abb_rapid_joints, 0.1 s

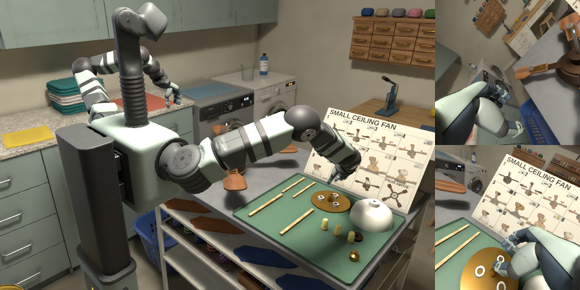R joints 125 36 1 76 -19 -21 -16, 618 -341 98, 1 42 -91, 100 0 0, 29, tips 13 19 104, 20 60 105, 5 60 105, -8 34 56. L joints 170 62 44 123 79 -9 -28, 426 330 282, 0 0 -100, -99 -17 0, 48, tips 13 -9 104, 17 -70 106, 4 -70 105, -10 -71 103. Torso joints 726. Base. Camera -389 -785 712, 63 65 -42, 71 -70 -1
T_ROB_R: MoveAbsJ [125.2,36.4,1.1,75.8,-18.5,-21.1,-16.0], vmax, fine, tool0;
T_ROB_R: g_MoveTo 28.7;
T_ROB_R: Set_thumb [12.8,18.9,104.2];
T_ROB_R: Set_index [19.7,60.1,105.1];
T_ROB_R: Set_middle [5.3,60.3,105.5];
T_ROB_R: Set_ring [-8.5,33.8,55.5];
T_ROB_L: MoveAbsJ [170.1,62.0,43.6,123.0,78.7,-8.7,-28.3], vmax, fine, tool0;
T_ROB_L: g_MoveTo 48.0;
T_ROB_L: Set_thumb [12.7,-9.1,104.3];
T_ROB_L: Set_index [17.3,-69.9,105.6];
T_ROB_L: Set_middle [3.5,-69.5,105.2];
T_ROB_L: Set_ring [-10.5,-70.6,102.6];
Set_torso [726.4];
Set_base [0.0,0.0,0.0];

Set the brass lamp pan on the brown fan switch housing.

T_ROB_R: MoveAbsJ [122.4,37.2,1.8,74.1,-19.4,-20.5,-16.2], vmax, fine, tool0;
T_ROB_R: g_MoveTo 28.5;
T_ROB_R: Set_thumb [12.7,19.0,104.4];
T_ROB_R: Set_index [19.7,60.2,105.1];
T_ROB_R: Set_middle [5.3,60.4,105.9];
T_ROB_R: Set_ring [-8.5,33.2,55.1];
T_ROB_L: MoveAbsJ [170.2,62.1,43.6,123.1,78.8,-8.7,-28.3], vmax, fine, tool0;
T_ROB_L: g_MoveTo 48.2;
T_ROB_L: Set_thumb [12.6,-8.8,104.1];
T_ROB_L: Set_index [17.9,-70.3,104.8];
T_ROB_L: Set_middle [3.3,-70.0,105.7];
T_ROB_L: Set_ring [-10.4,-70.7,102.6];
